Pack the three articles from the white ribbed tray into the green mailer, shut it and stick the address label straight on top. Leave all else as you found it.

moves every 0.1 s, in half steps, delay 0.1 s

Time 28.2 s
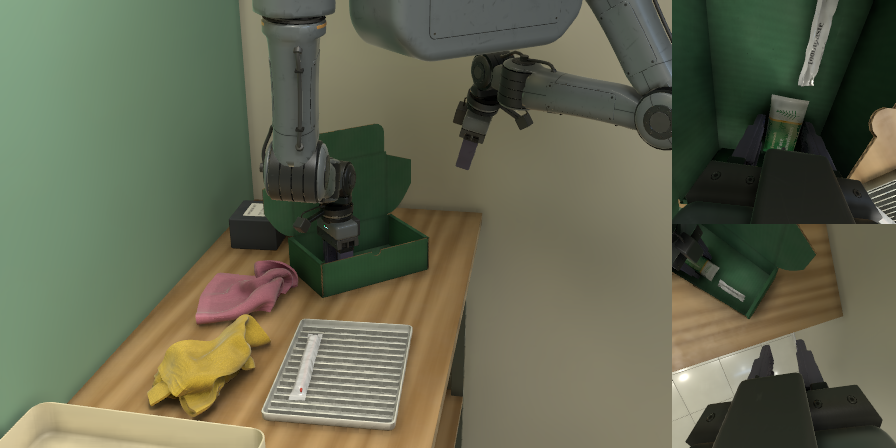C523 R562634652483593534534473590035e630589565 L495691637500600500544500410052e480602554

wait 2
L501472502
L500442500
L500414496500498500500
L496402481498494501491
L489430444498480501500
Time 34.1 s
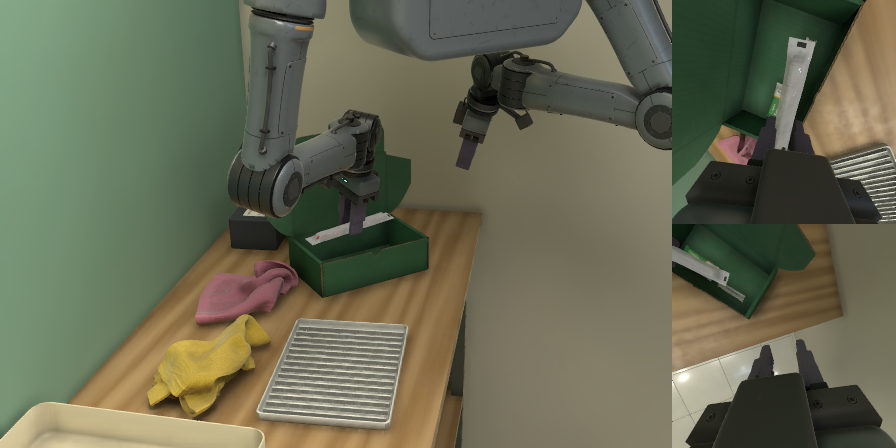C523 R562634652483592534534473590035e630589565 L503662636490598517554520418024e469602542

L516526573504520502500
L504540535
L496530509
L498510501500500500500
hold
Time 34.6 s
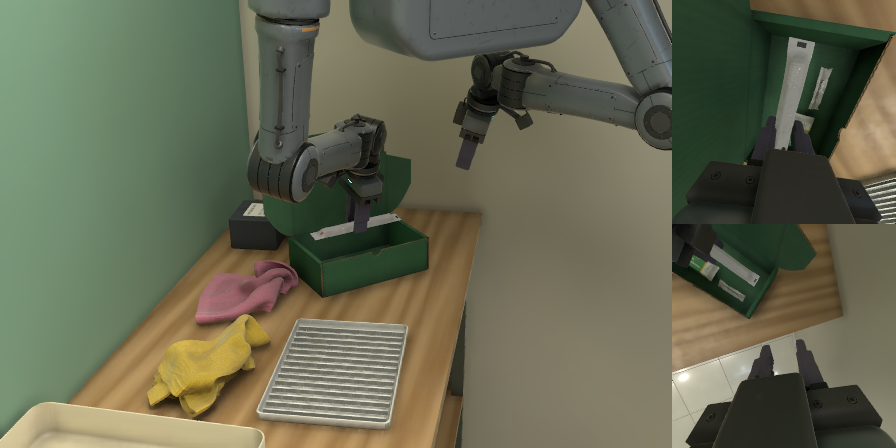C523 R562634652483593534534473590035e630589565 L505668650490597520544522413024e475602556

hold
L496528505
L494556510
L493574516
L492582518
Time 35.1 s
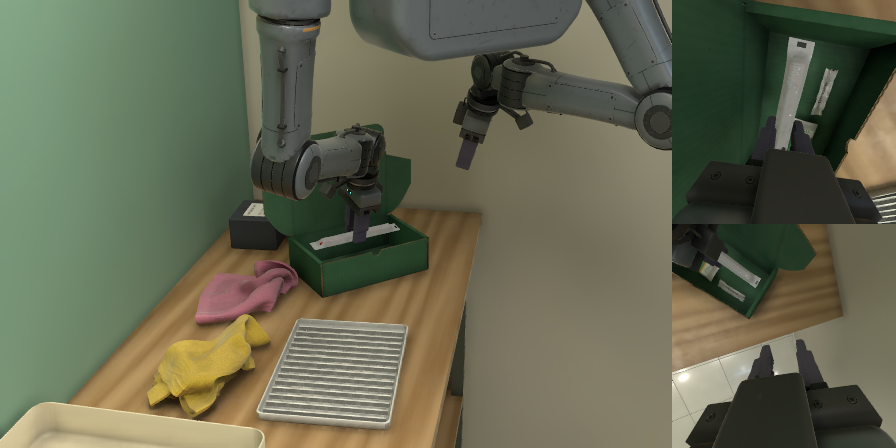C523 R562634652483593534534473590035e630589565 L505676651490598520544522413024e476602558

L493570516
L494548510502500499510
L498524504500500500509
L500506500
hold
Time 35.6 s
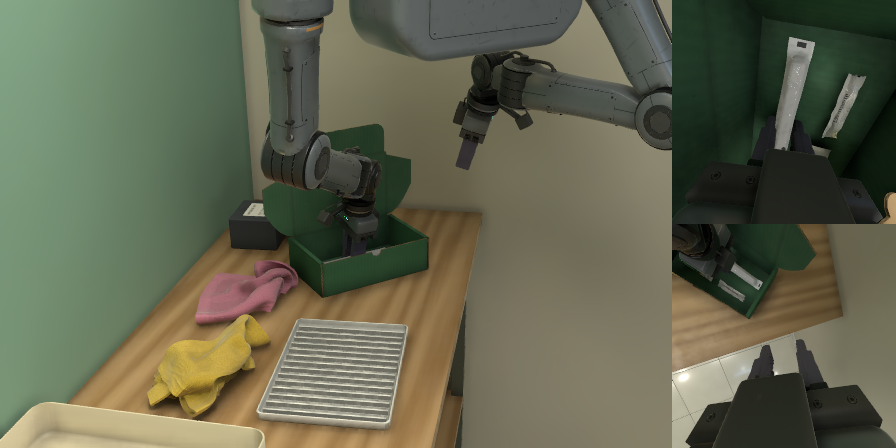C523 R562634652483593534534473590035e630589565 L503690654490598520544522413027e480600565

hold
hold
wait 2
R487502517495490496500 L502476495
R472504536492476491500 L505448488
R455506558489464488500 L503418485
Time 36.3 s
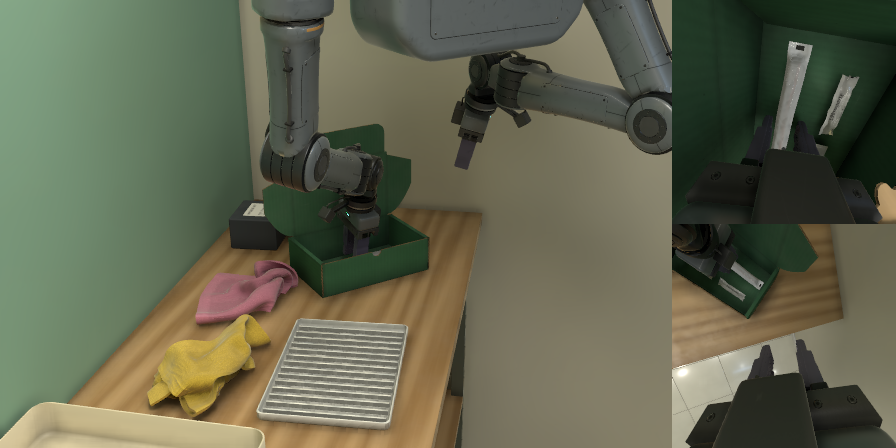C523 R561635654483594531528475593035e626590565 L504686653490598520544522413033e479600564

R448510571485454486500 L502402478
R440508577482448485500 L480398472499500503500
R441508579483448482500 L452408465497500506500
R444506580483448482500 L427424461495498507500
R448506575484450484500 L412438458493496508500
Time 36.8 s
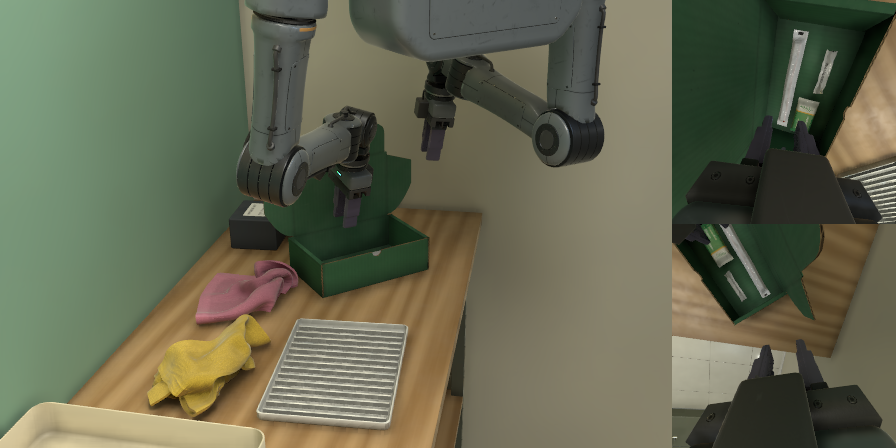C523 R545637674488599509481489598035e595603587 L498661646487597519543523413033e471602553

R457504559489462488500 L403444459493498508500
R473502541492474491500 L404444460493498508500
R488502519495486496500 L405444462493498508500e482496464
L406446475492498502500e502500478
L415454512488500486500e562512525
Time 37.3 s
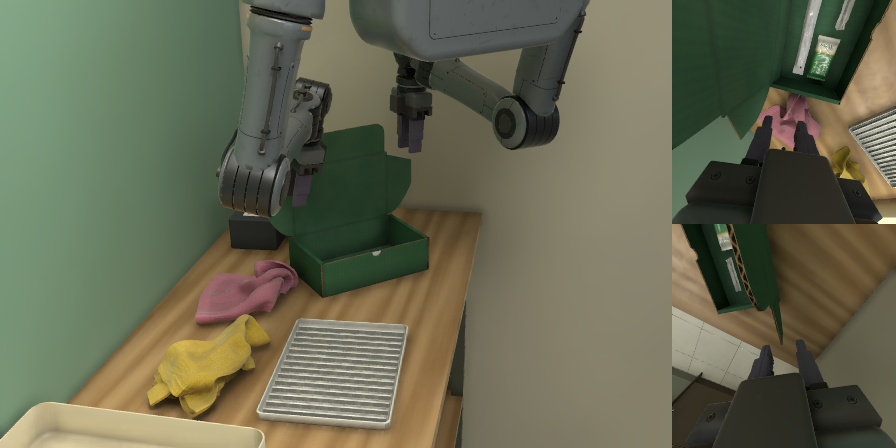C523 R537638686496600498455500589035e582602609 L472645635480597513543520412033e465601540

L432466546484500472500e597512583
L456482557487502468500
R499500503 L477492548490502474500
L490498527494502485500
hold
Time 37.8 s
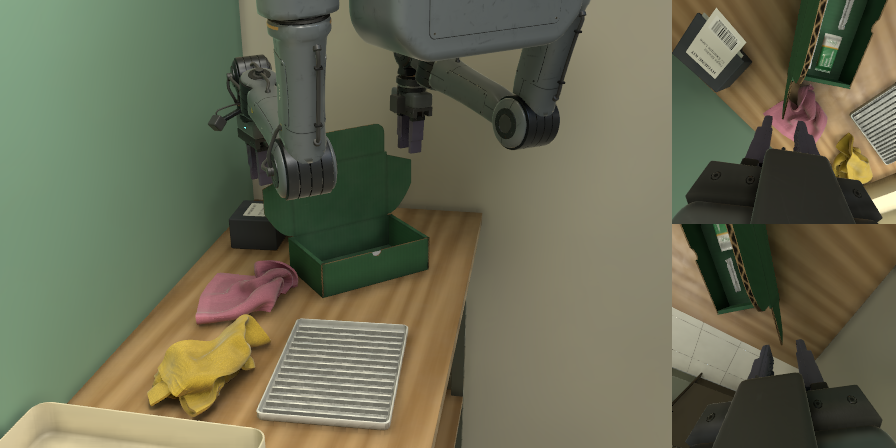C523 R537638686496600498455500589035e582602609 L458638645504600502545500411033e483602558

hold
hold
R495516496 L506516503
R492532493 L514530504
R492536491 L517536502
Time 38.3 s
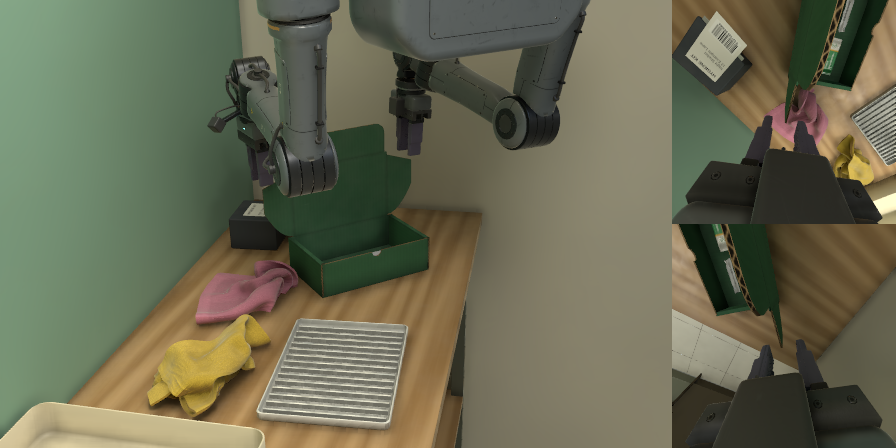C523 R536641685496600498455500589035e582602609 L459641646504600502544500410033e483602560

R492532493 L515532506
R495520496 L509520504
hold
hold
R500500500500500500466 L498498501500500500467
R500500500
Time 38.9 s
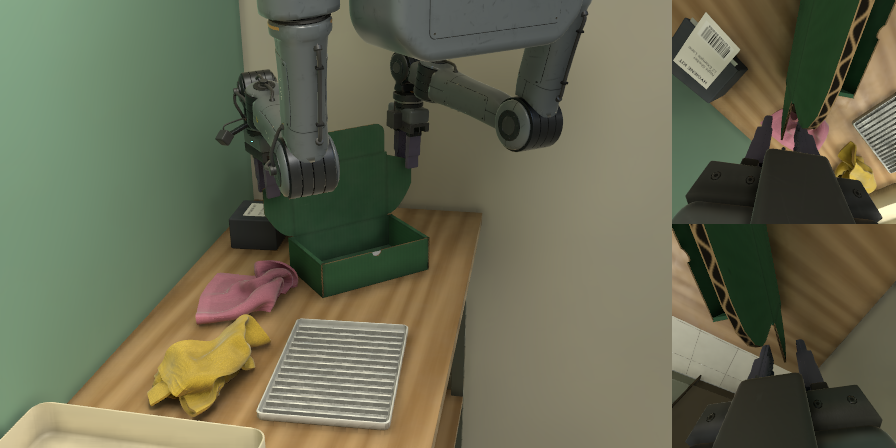C523 R535646684496600498455500589035e583602607 L461646647504600502544500410033e484602559

hold
hold
hold
hold
hold
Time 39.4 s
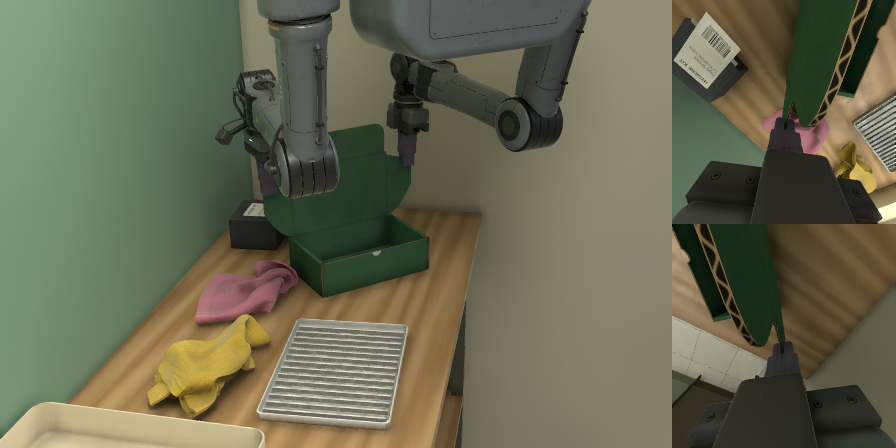C523 R535646684496600498455500589002e583602607 L461646647504600502544500410002e484602559

hold
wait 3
R502500492500518500500e499502489 L506500494500482500500
R505500484500540500500 L511500487500462500500
R506500474500556500500 L516500479500446500500
R504500470500566500500 L522500478500434500500
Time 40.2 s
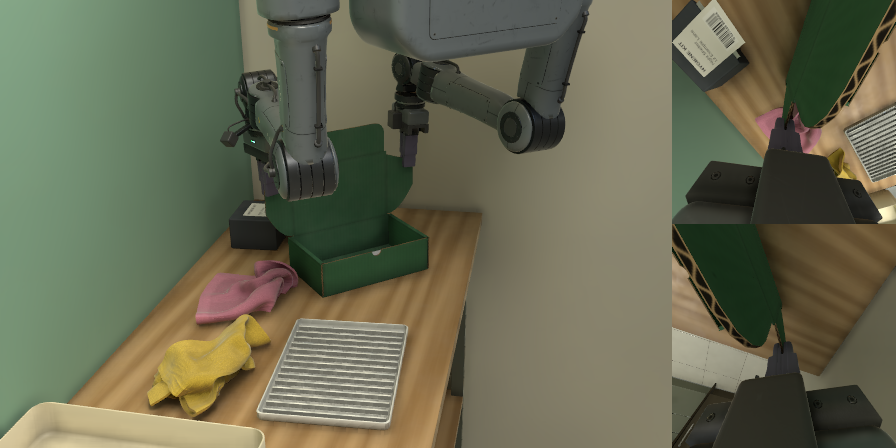C523 R536646681496600499474500596002e584602605 L462646645503600503561500421002e484602557

R500500468500572500500 L526500481500428500500
R496500468500572500500 L530502483500426500500
R491500468500572500500 L532500487500426500500
R487500468500572500500 L532500491499428498500
R483500470498572501500 L534500495499428498500
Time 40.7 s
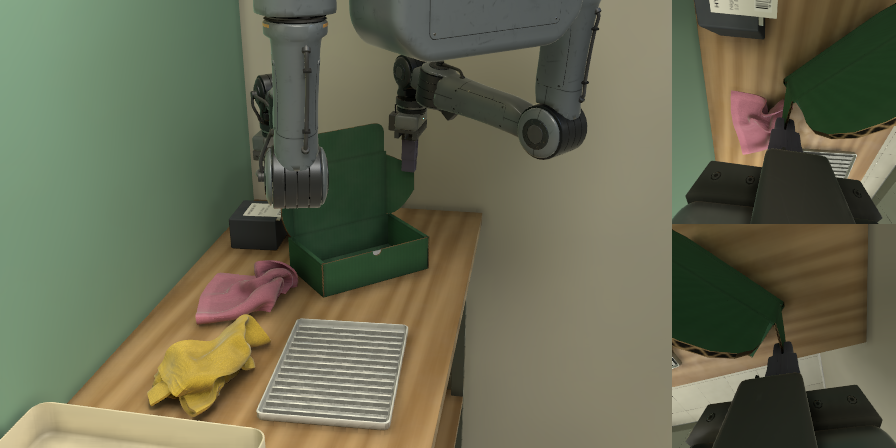C523 R535646673496600502540499592002e592603601 L469646640501600505597501477002e480603549

R481500474498572501500 L534500499500428500500
R478502473502572503500 L535502501504430500500
R480506472508568507500 L534506499511432503500
R493518463523550517500 L534518483528450509500
R507530455539530524500 L531530469543470515500
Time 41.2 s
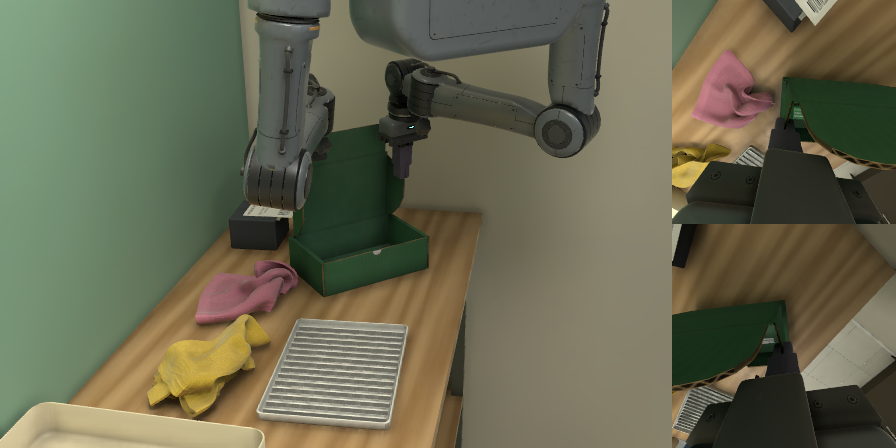C523 R530647666495599511588499548002e600603604 L478647640494599510591501541002e473603548

R515538450545514527500 L529538458550486520500e449486414
R516542459547504526500e608470480 L522542462550496522500e452482431
R515544466548500523500e584472489 L518544467548500523500e472486442
R515548471548498523500 L517548470548502523500e493490451
R513550474548498523500 L514552472548502523500
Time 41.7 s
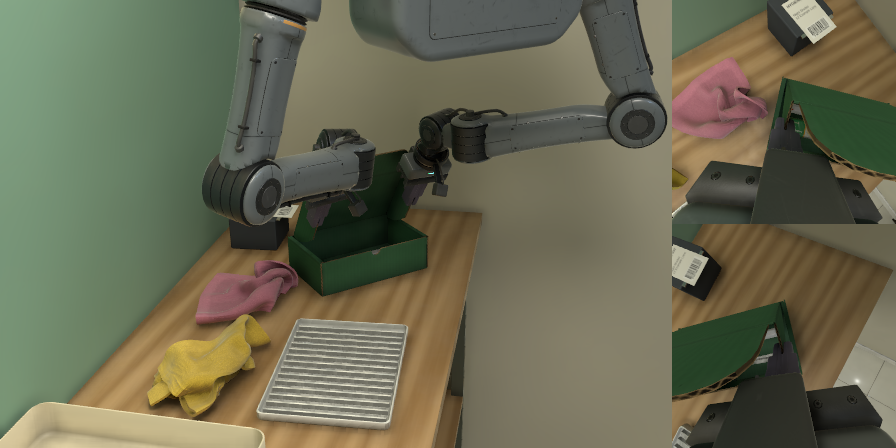C523 R534658655474581552592503540002e627597597 L484658630473581552587497549002e462599529

R510550481549500521500 L510552478548500523500
R506546487543500519500 L507548484541500520500
R504538491534500515500 L506540490533502518500
R501520497519500510500 L504524495519502510500
hold
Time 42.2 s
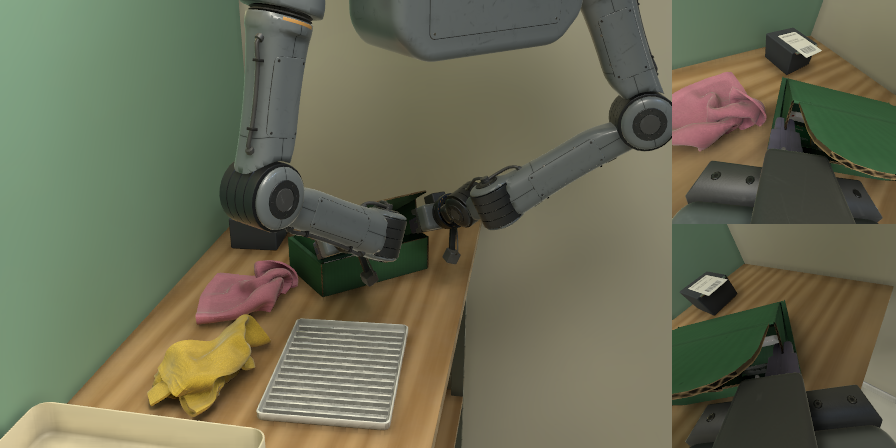C523 R537670651462550578591504542002e627597589 L486670626461550577588496547002e469600524

R498500501 L501502502500500500500
hold
L503502501500502500522
hold
hold
L500500500500500500500
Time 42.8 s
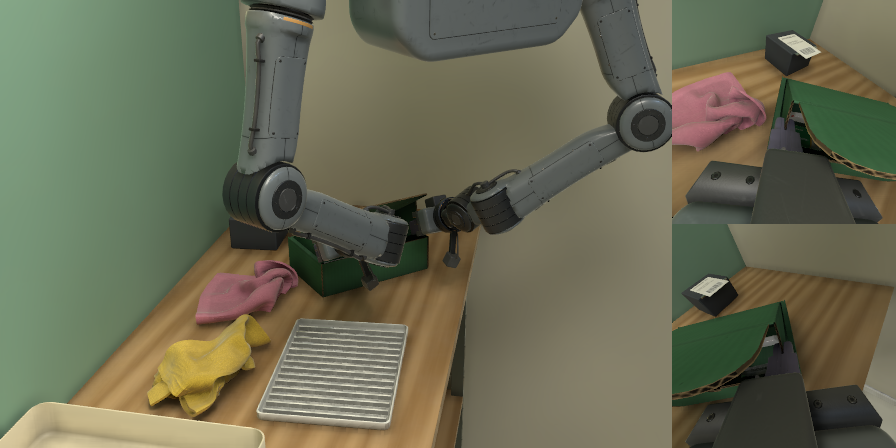C523 R536670651461549578591504542002e626597588 L487670626461549578588495547007e470600524

hold
hold
L501498497
L502484478
L497470458
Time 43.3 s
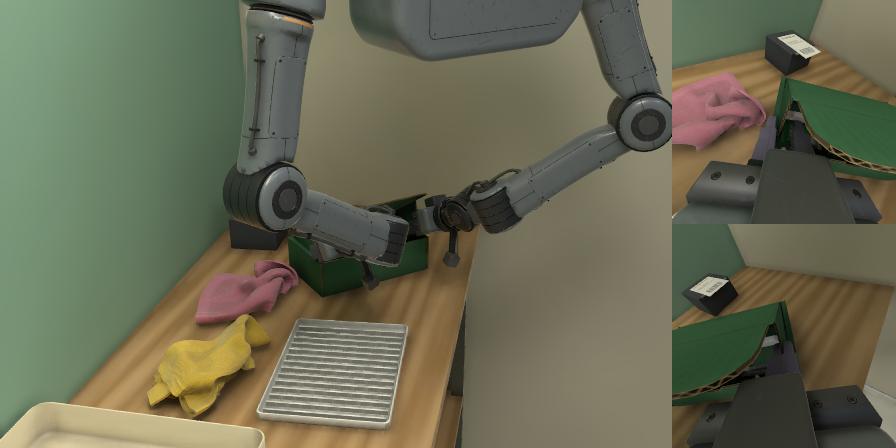C523 R536670651461550578590504542002e626597588 L487669625461549578588495547024e470600523

L460468447496502498500e439472457
R500500500 L426468459492510493500e391454458
L423462509482524485500e359440483
L446454558473536476540e344426524
L470462577471536477540e363430555
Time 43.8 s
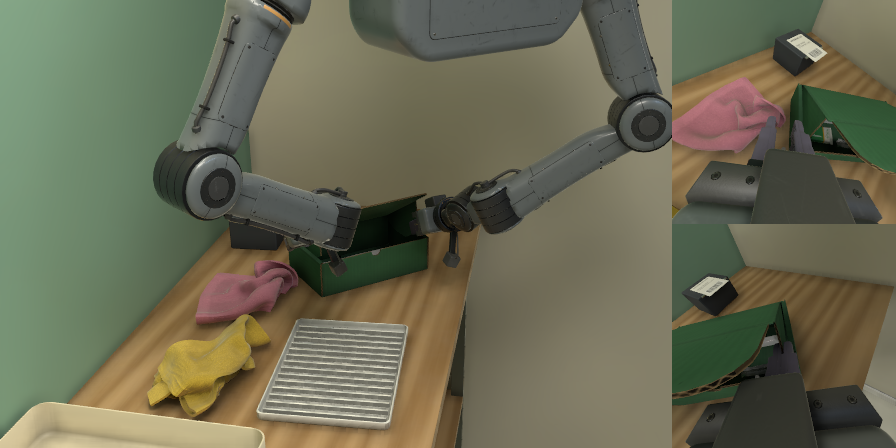C523 R536670650461549578591504542002e626597589 L474660619476560576593491536024e449590514

L483480572473530481540e406446560
L494490570476528482540
L502500577477528481540
L511514588476528482540
L527522595475530480539
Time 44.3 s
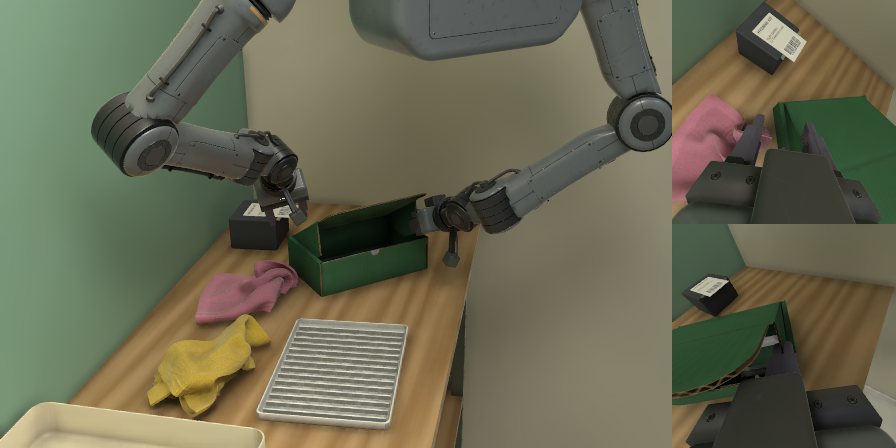C523 R536670651461549578591504542002e626597588 L471656640508578562597480512062e426579530

L546526601473532476500
L567526591471530477500
L595522570475528480500e559510641
L603526543479524484500e561504615
L582532523485518490500
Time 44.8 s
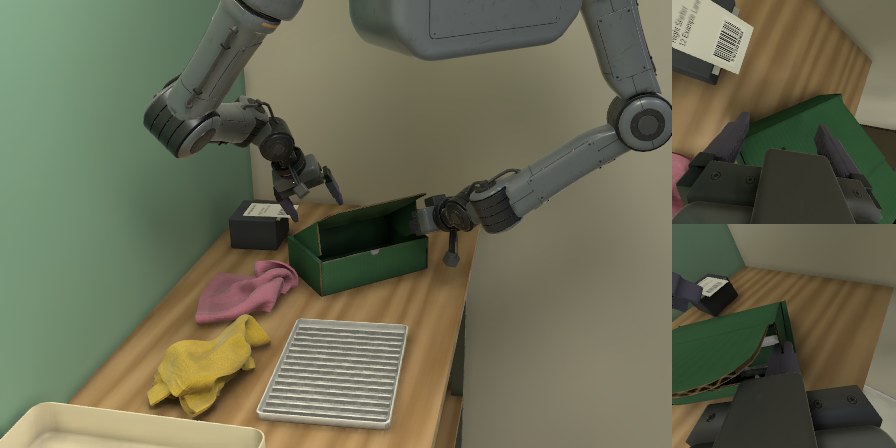C523 R536670651461549578591504542002e626597588 L489663663538585537592462493094e436584566

L555536508492510493500
L528532496496504498500
R499500498501500502524 L508522491
L502510495
hold
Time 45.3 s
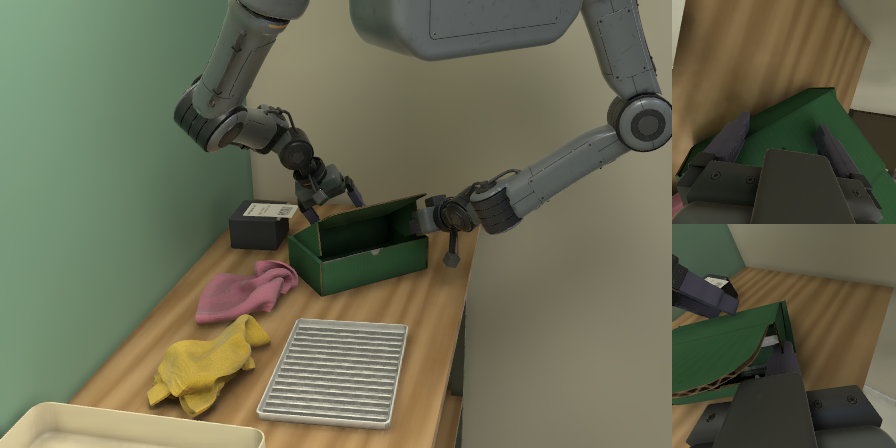C523 R537670651461549578591504542002e626597588 L499670664544585529590458489094e445586577

hold
hold
R500500500
R505494493
R517478474
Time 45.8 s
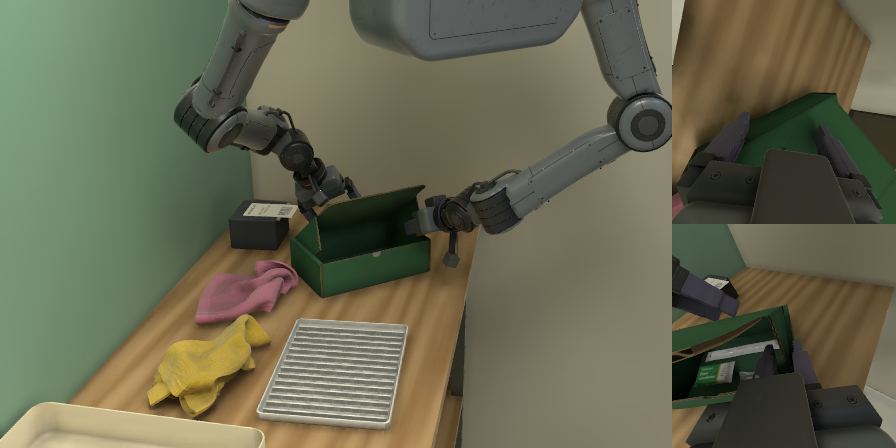C523 R536670651461549578591505542026e626597588 L499670664544585529590458489094e446586577

R520460450499498498524e537480484
R504438426495498496500e532480471
R483426413492498493500e516484454
R467422409492498493500e496490445
R450426420492498493500e469500442
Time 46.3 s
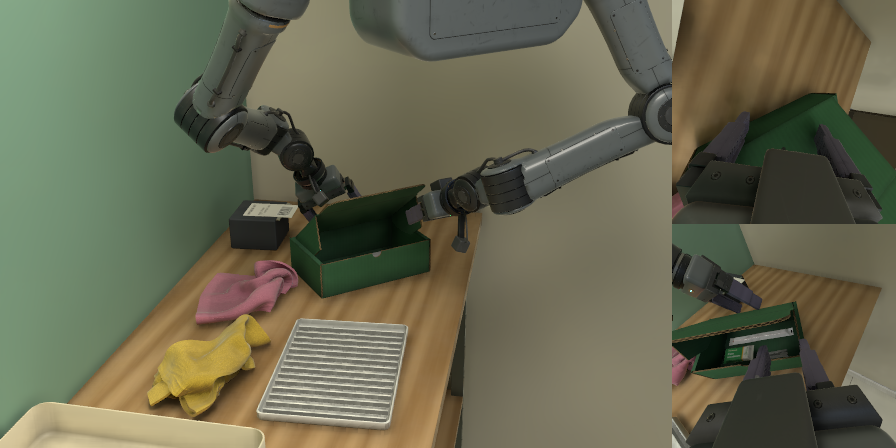C523 R537655633462554575590503544049e633593581 L499670664544585529590458489094e446586577

R424438442491498492500e434514445
R407452465491498492500
R416466481493498492500
R444480490495498496500
R473492497
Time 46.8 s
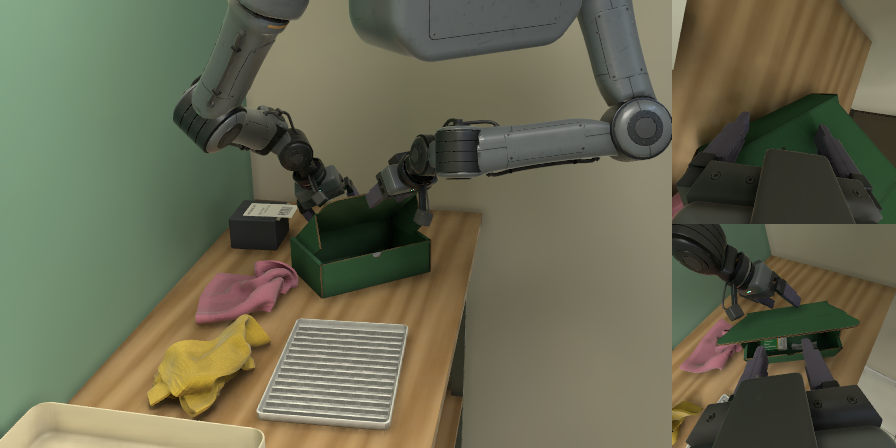C523 R517641621464562570589500545050e616595568 L499670664543585529590458489094e445586577

hold
hold
hold
hold
R493490508490504494500 L505500497496498500500
R487480514483508491500e447496471 L509500495491496500500
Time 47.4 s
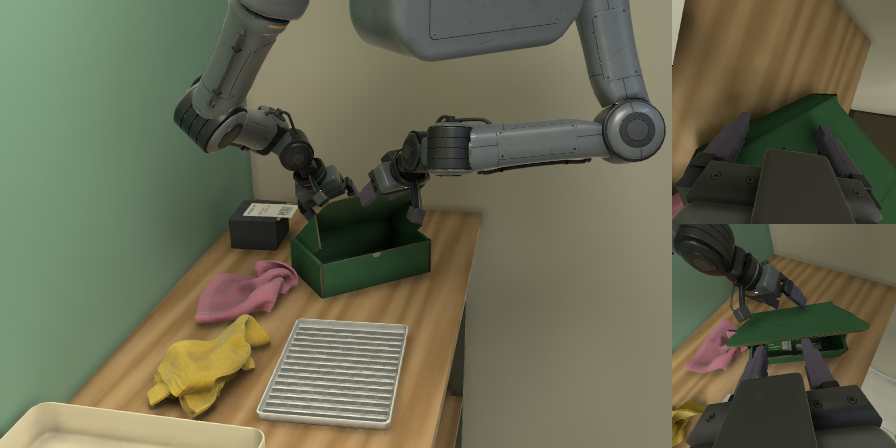C523 R515641621465564569589500545050e613596567 L499670664543585529590458489094e445586577

R484488516487508494500e450494469 L507500496491494500500
R491506512494504497500e470494480 L507498496492494502500
R498526501500500500500 L510500497
R507544492506500503500 L505502497
R506554487509500504500 L503504494500502500500
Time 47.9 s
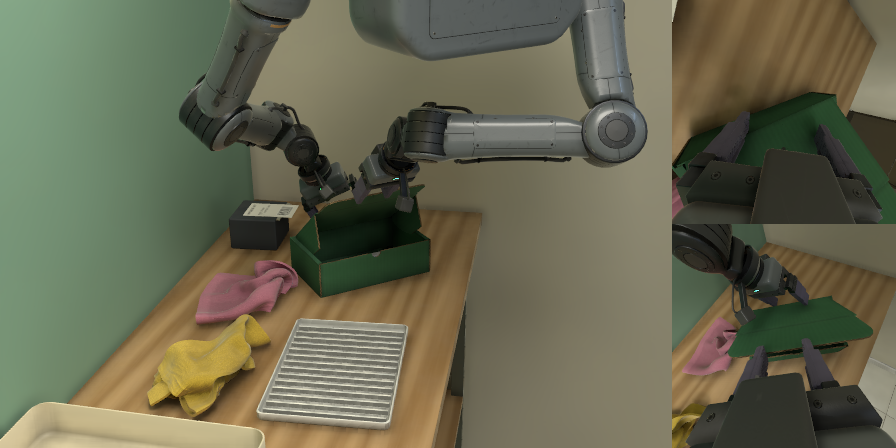C523 R513643622470569566591500541050e606594561 L501670664541587526591458496094e447586579

R505558493510500506500
R501560502513498506500 L504504491499502498500
R498558508513498506500 L506502490499502498500
R494556517513500506500 L508504486499502498500
R492552518513500506500 L506504487501502497500
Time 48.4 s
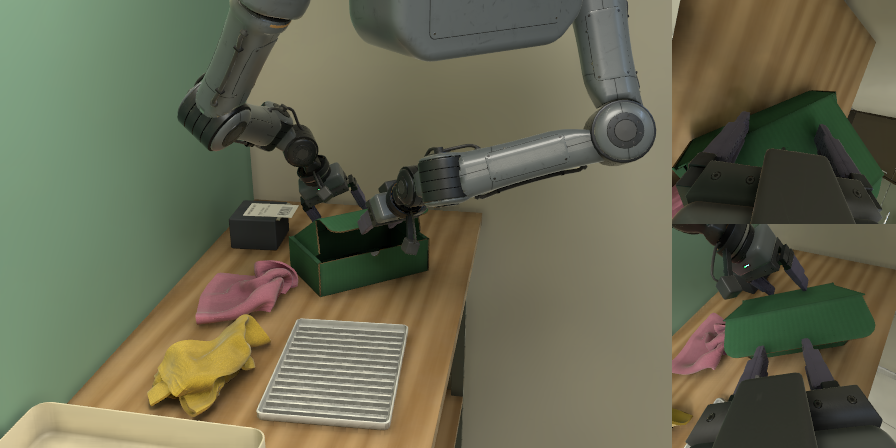C523 R514656620467561572591500541050e608595563 L500670664541587527591459492094e447586579

R491548521509498504500 L506504487502502496500
R491544524505498502500 L505504488502504496500
R488532527 L503506489502506499500
R486522528501500502500 L503506489502506499500
R488514527 L503506489500506500500
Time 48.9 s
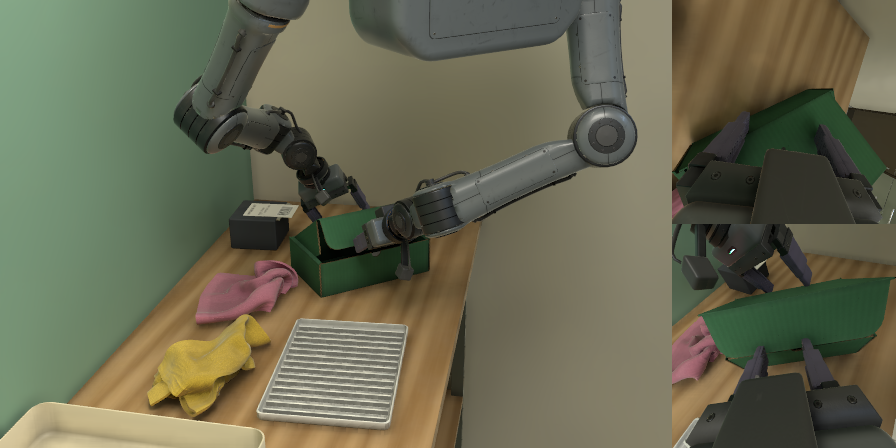C523 R512667625466556575591500541050e603598568 L501670663544585529590458487094e446586577

R489510525 L501508490498506501500
R490504519
R493502516 L502508492498504501500
R496502509 L502512492
R500504504 L502518492498504501500
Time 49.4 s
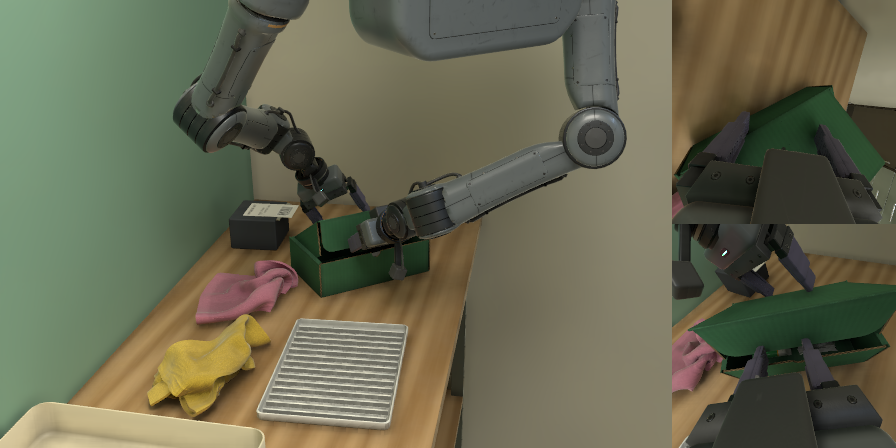C523 R509669630466556576591500541050e600599570 L501670662545585527589457484094e445586577

R501504502 L502520492498506501500
R501504502 L500522491
L500524491499504503500
R498502501 L500526491499504503500
hold
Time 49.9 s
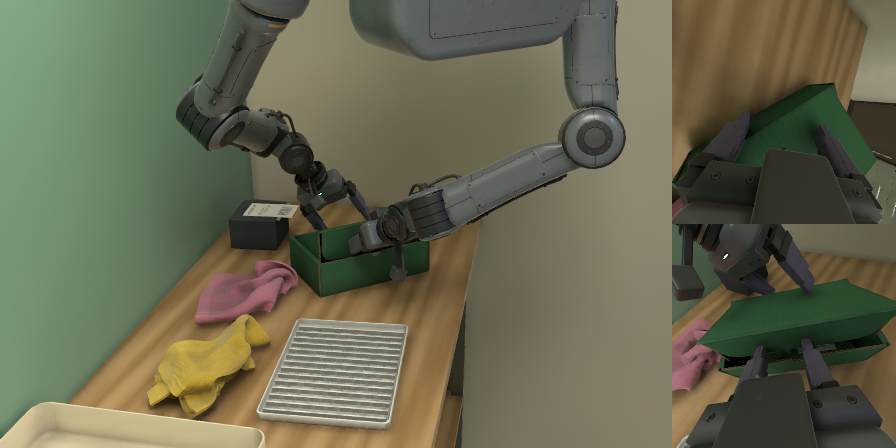C523 R509670630466556575591500541050e600599571 L501672662547584526588457481094e446585578

hold
hold
R505488493 L499520489
R511476480 L500524491
R515472471e526494490 L500528491
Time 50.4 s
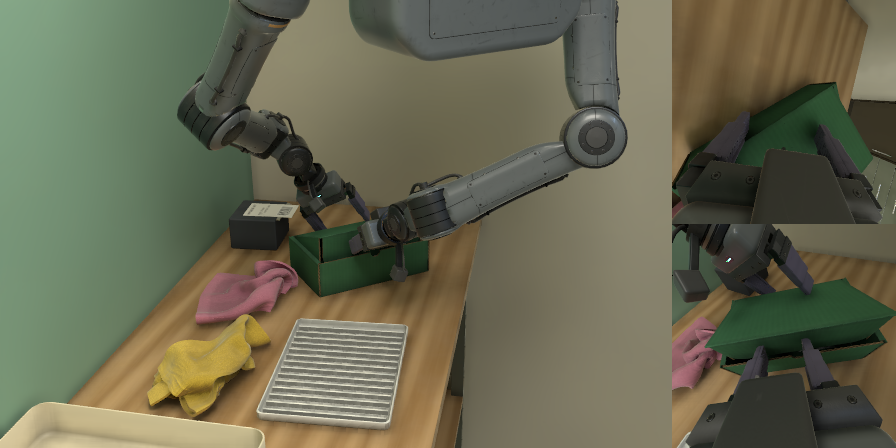C523 R510668628466556575591500541050e600599570 L501673663548584526588456480094e447585579

R514470464 L501528493
R516472463 L500524496
R513478470 L498524497499500503500
R507488484 L498518497
hold
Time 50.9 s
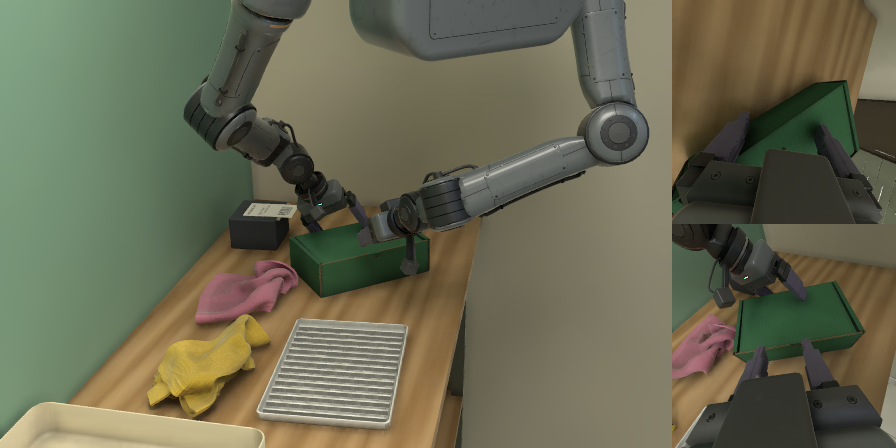C523 R514661620466556575591500541050e606596565 L501678662548584525588456480094e449586580

hold
R502500499
R500496500 L498506497
R496482509505494497500 L498482497
R488470523513484490509 L497450495
R477476552527470482500 L492414493503506510500
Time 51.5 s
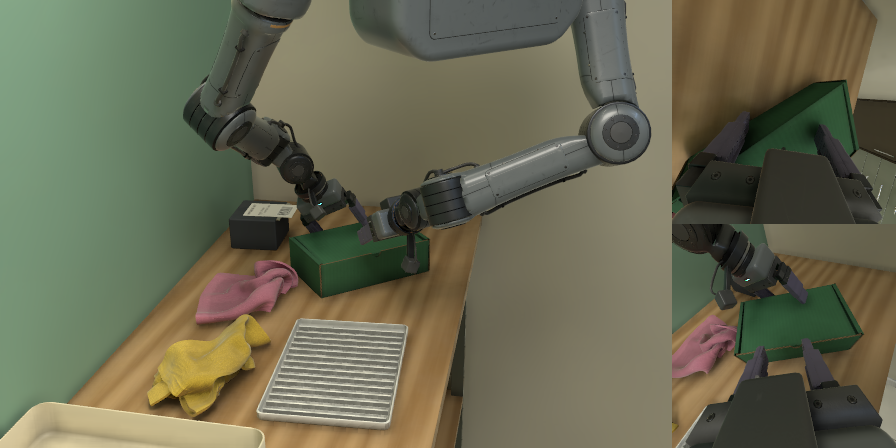C523 R514659621465555576590499543050e607596566 L501676661547585524588457480094e448586580

R466488574537456477500 L482400480504516516460
R462498583543450474500 L466428457510532529460
R461502582544450473500 L451466434516546544460
R461502577543450474500e516510613 L445486423517552550500e441468469
R462502579543450474500e514502618 L444490426516550548500e447468471
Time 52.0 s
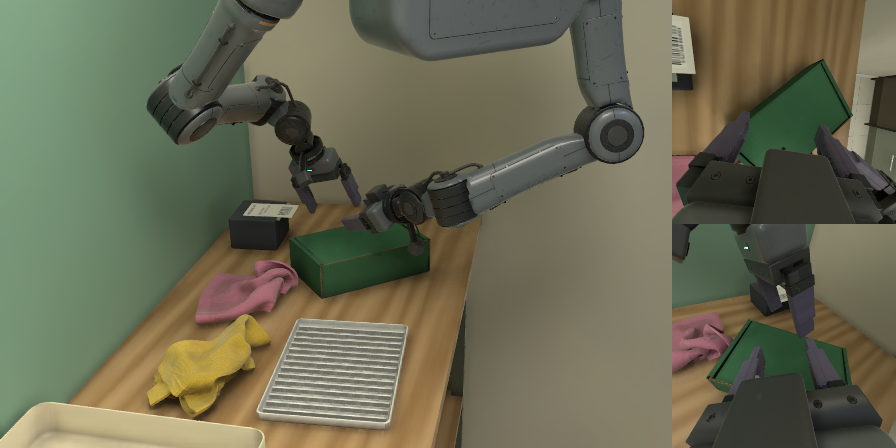C523 R505656640445538574564462567059e612601587 L494657652532592523588480458094e434580573

R465504580543450474500 L454492443513542539460
R480512599547456469500 L461500439503532530460
R491514627551460469500 L466506444493522520460
R459504578544450473500 L493494495498510505460
R465506575543452471500 L500502500498504501460
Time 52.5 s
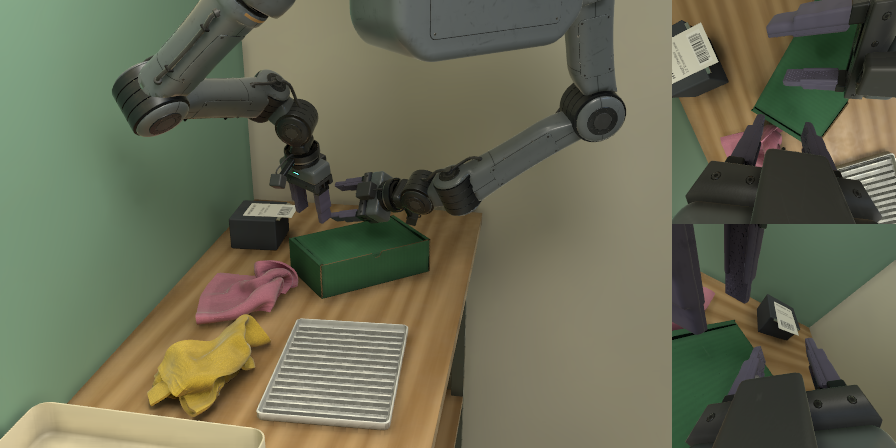C523 R494657661421528554516423562059e613599619 L483655638509596527572512431054e424575565

R465508573543450471500 L502502499497500499460
R465508573543450474500
R468508573541452475500 L499500503
R475508558533462477500
R484504541522472483500
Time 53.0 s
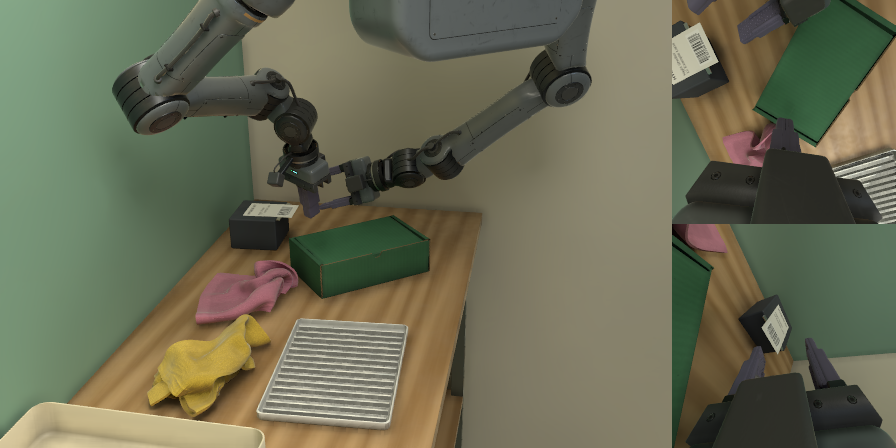C523 R484659681409533527473406522059e604589645 L483655638509596526571512430000e425574566

R492502518511484491500
R497500506
hold
hold
R483520503
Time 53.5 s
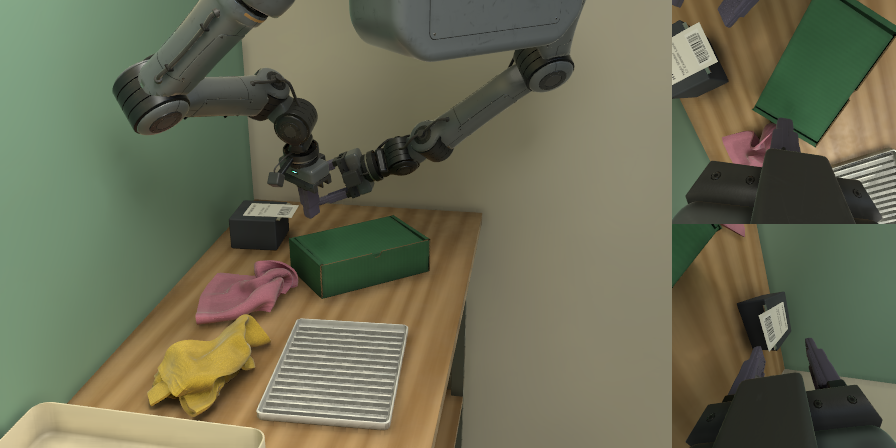C523 R482659687409537518463407507059e599584651 L483655638509596526571512430000e425575566

R465542504
R451546503
R451542507
R455530510
R461518508
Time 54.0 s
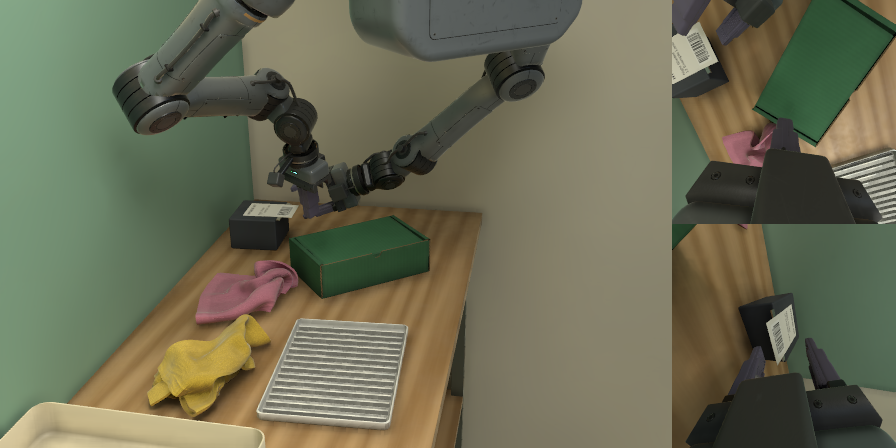C523 R473669688409537518464407507059e581587645 L483655638509596526571512430000e425575566

R478510506
hold
hold
R503500501500500500460
R500500500500500500460
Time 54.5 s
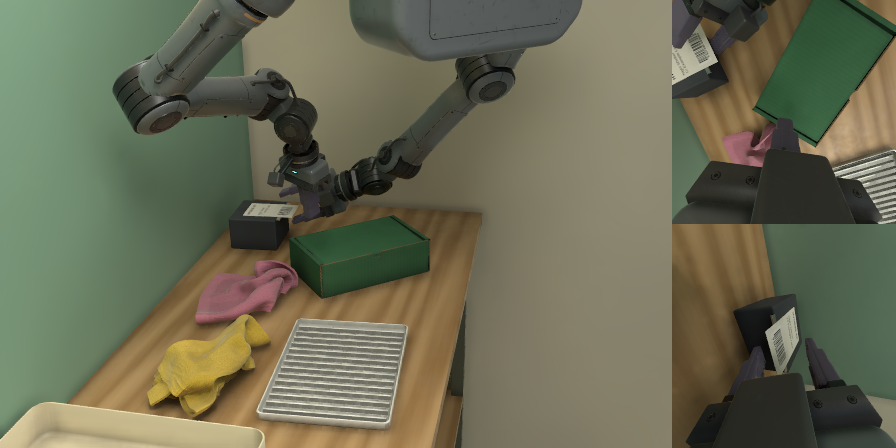C523 R467671689409537518463407507059e569587642 L483655638509596526571512430000e425575566

R500500500500500500460
hold
hold
R500500500500500500460
R500500500500500500464
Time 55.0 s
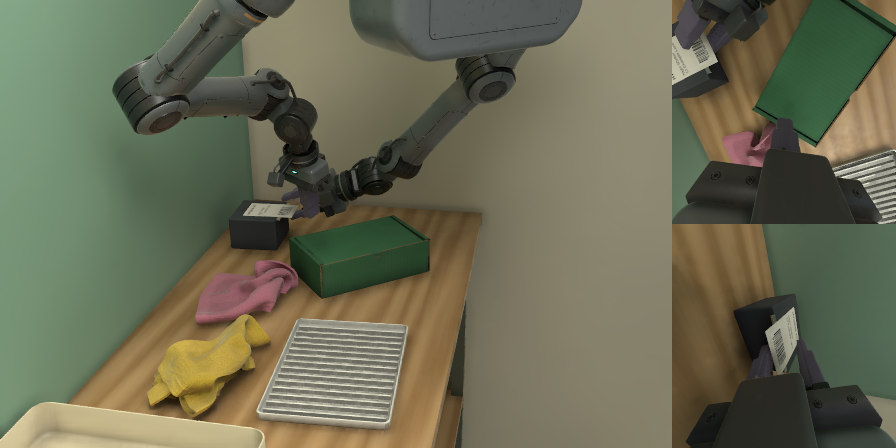C523 R467671689409537518464407507029e569587642 L483655638509596526571512430000e425575566

hold
hold
hold
R500500500
hold
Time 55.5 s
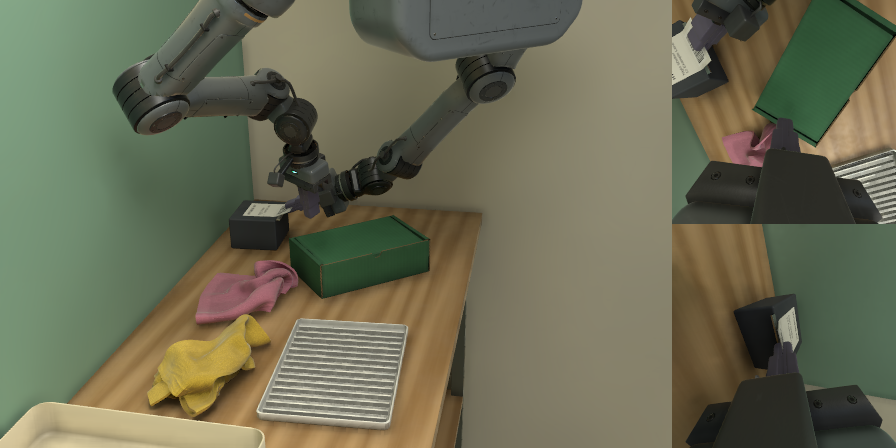C523 R467671689409537518464407507000e569587642 L483655638509596526571512430000e425575566

hold
R506488499
R512472498
R521454497
R525438491500498500500
R542436472500488500500e604474545
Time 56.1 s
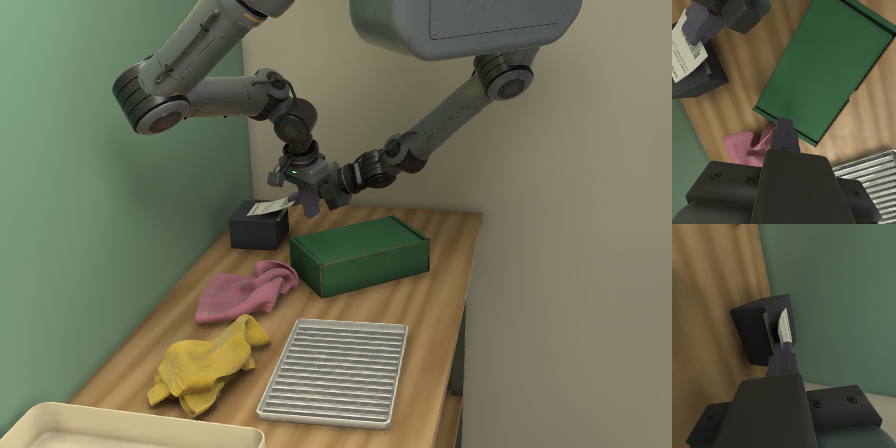C523 R470665689409537518463407508000e581586647 L483655638510596526571512430000e425575566

R565446449499476503500e606466541
R582470430499468503500
R587492418499460503500
R588504416499458503500
R589506417500458504500
